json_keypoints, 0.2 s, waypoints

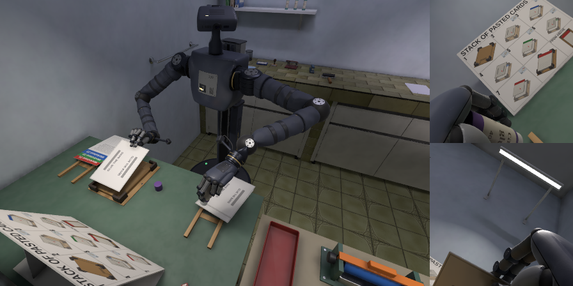R 566 -66 935, 91 41 -2, -2 10 99, 0, tips 14 39 124, 23 51 125, 4 51 125, -10 43 56, -22 42 51. L 590 369 943, 44 -7 -90, -89 13 -44, 23, tips 15 -29 124, 24 -66 124, 6 -67 125, -10 -43 56, -22 -42 51. Base. Camera 923 652 1506, -63 -47 -61, -60 80 1
{"right": {"points": [456.5, -114.8, 938.0, 566.1, -66.6, 925.5, 565.6, -64.6, 945.4], "thumb": [13.7, 39.4, 123.8], "index": [22.7, 51.3, 125.2], "middle": [4.5, 50.8, 125.4], "ring": [-10.2, 42.9, 55.8], "little": [-22.1, 42.1, 50.7]}, "left": {"points": [537.0, 377.4, 1050.8, 570.6, 372.1, 933.7, 608.5, 366.8, 952.6], "thumb": [15.0, -28.6, 124.1], "index": [24.3, -65.8, 124.5], "middle": [6.4, -66.7, 124.7], "ring": [-10.1, -43.4, 55.6], "little": [-21.8, -41.5, 51.0]}, "base": [0.0, 0.0, 0.000]}

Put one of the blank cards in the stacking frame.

{"right": {"points": [454.8, -114.1, 914.8, 564.5, -66.0, 902.3, 564.0, -63.9, 922.6], "thumb": [14.5, 56.6, 116.9], "index": [20.6, 40.8, 120.5], "middle": [5.4, 40.4, 119.5], "ring": [-9.6, 41.6, 56.2], "little": [-21.4, 41.3, 51.1]}, "left": {"points": [537.5, 377.7, 1051.2, 577.0, 371.2, 937.2, 601.9, 367.7, 949.5], "thumb": [16.1, -43.3, 120.1], "index": [23.1, -58.6, 122.5], "middle": [6.1, -60.5, 122.7], "ring": [-10.6, -42.1, 56.0], "little": [-21.0, -40.3, 52.1]}, "base": [0.1, 0.0, -0.001]}
